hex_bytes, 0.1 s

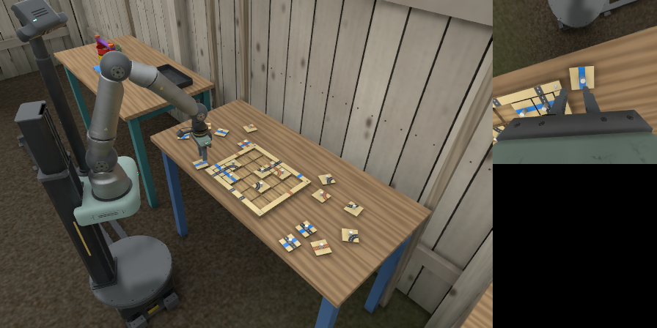R -196 961 1208, 0 100 0, -49 0 87, 30. Base. Camera 1809, 0 64 77, 100 0 0

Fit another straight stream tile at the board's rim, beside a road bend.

81282D81380E7F27EDB91800800800
